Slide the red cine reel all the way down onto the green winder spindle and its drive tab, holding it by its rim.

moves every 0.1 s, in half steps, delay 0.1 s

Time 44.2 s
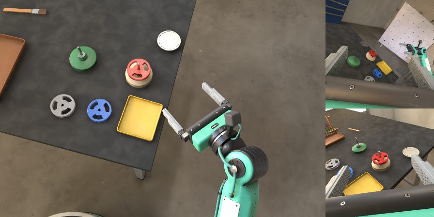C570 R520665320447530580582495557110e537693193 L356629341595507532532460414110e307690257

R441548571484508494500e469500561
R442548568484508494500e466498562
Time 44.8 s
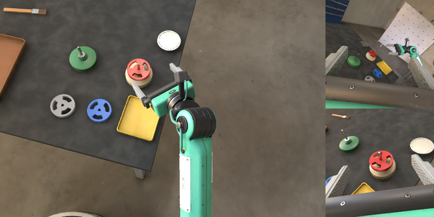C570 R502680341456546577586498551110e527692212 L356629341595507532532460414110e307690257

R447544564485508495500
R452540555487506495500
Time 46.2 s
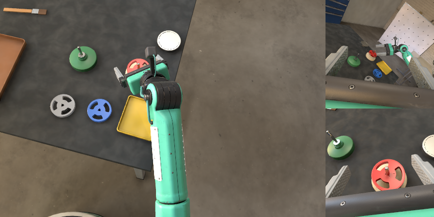C570 R489691357463557573589500545109e515688228 L356629341595507532532460414110e307690257

R509526507494472496493
R512534508493464494500
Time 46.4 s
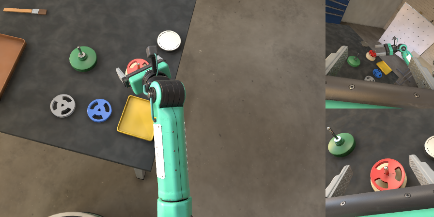C570 R489693358459559570586500551096e516687228 L356629341595507532532460414110e307690257

R507536506493462494500
R501538502493462494500
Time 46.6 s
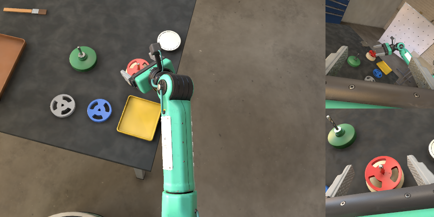C570 R490697359451561562578499563096e518683232 L356629341595507532532460414110e307690257

R496538502493466494500
R494534502497476497500
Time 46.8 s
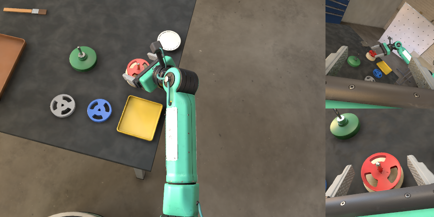C570 R490702359444564553568499573096e518679236 L356629341595507532532460414110e307690257

R492528501497486499497
R497516499
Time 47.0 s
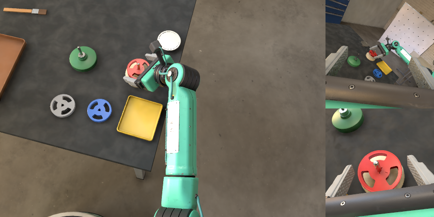C570 R489706360441565547562500578096e516675240 L356629341595507532532460414110e307690257

hold
hold
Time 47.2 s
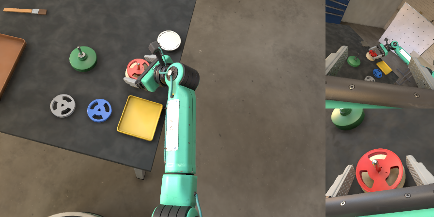C570 R489707360440565546561500579093e515675241 L356629341595507532532460414110e307690257

R501498497500500500493
hold
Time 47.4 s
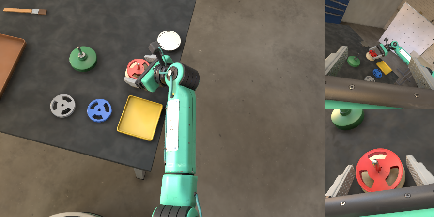C570 R489707360440565546562500579086e515675241 L356629341595507532532460414110e307690257

R499498498500500500493
hold
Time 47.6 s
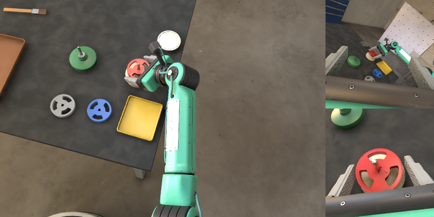C570 R489707360440566546561500579079e515674241 L356629341595507532532460414110e307690257

R500498496502500499493
hold
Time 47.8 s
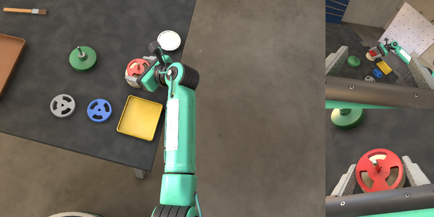C570 R489707360440566546561500579074e515674241 L356629341595507532532460414110e307690257

R501498497500500500493
hold
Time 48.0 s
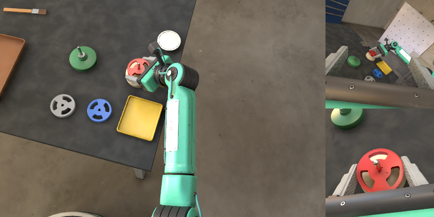C570 R489707360440565547561500579074e515675241 L356629341595507532532460414110e307690257

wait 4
R500496496
hold
hold
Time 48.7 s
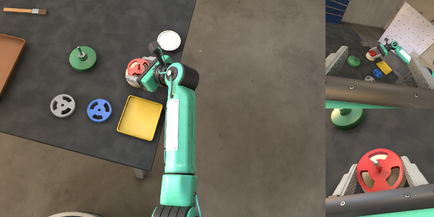C570 R489707360440566546561500579074e515675241 L356629341595507532532460414110e307690257

R502488495
R502478495
R500464496e500492506
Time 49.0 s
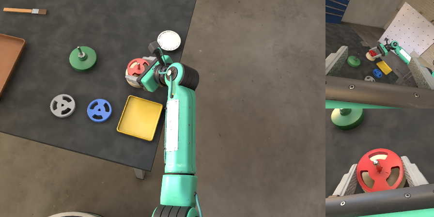C570 R489706360440566546561500579074e516675241 L356629341595507532532460414110e307690257

R501454497e501490508
R501444497e504486509
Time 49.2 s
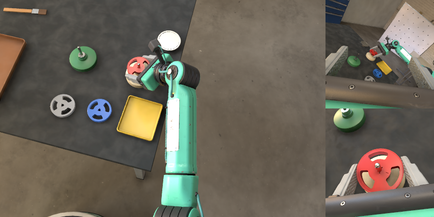C570 R489703360440566546561500579074e516674241 L356629341595507532532460414110e307690257

R497440497
R470444491500502500500
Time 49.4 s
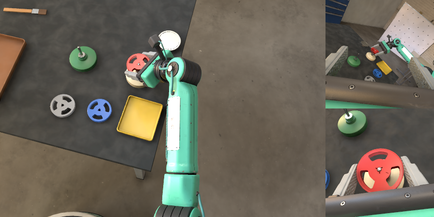C570 R489699360440566546561500579074e517673241 L356629341595507532532460414110e307690257

R439450484500506500500
R413470480500508500500
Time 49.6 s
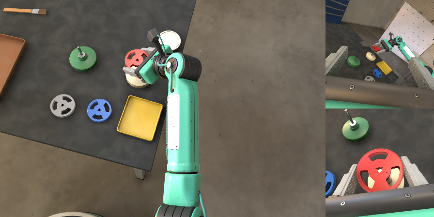C570 R486691359441566547562500578074e517673241 L356629341595507532532460414110e307690257

R401486477501508502500
R397496476501508502500e459534491
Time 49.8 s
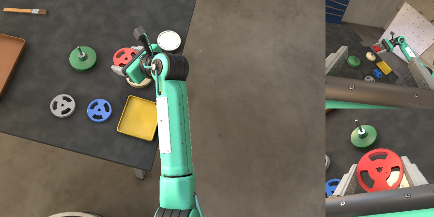C570 R478688358443566549565500576074e516675240 L356629341595507532532460414110e307690257

R395498477500508500500e455530495
R395498477500508500500e454526498
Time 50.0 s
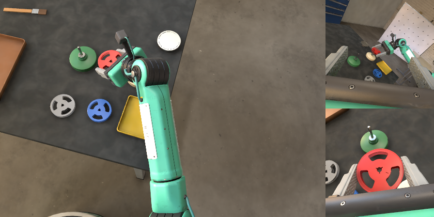C570 R467688355444566550567500574074e512679239 L356629341595507532532460414110e307690257

R397498476501508502500e452524499
R403502476501508502500
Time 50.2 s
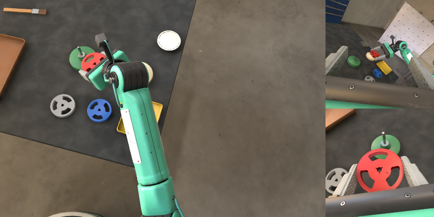C570 R455688353446566552569500572074e507682238 L356629341595507532532460414110e307690257

R409506480500508500500
R428516483500506500500
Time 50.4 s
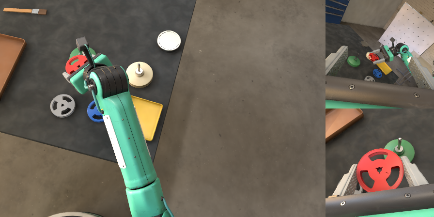C570 R445688351447565554571500570074e502684238 L356629341595507532532460414110e307690257

R449520487500504500500
R473516492
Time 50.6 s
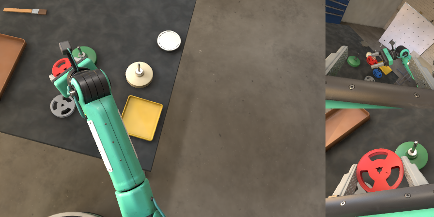C570 R436690349449566555573500568074e498686237 L356629341595507532532460414110e307690257

hold
hold
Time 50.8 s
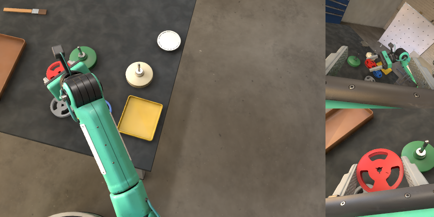C570 R433692348449566556574500567074e496687237 L356629341595507532532460414110e307690257

R503498497
R501498497500502500500
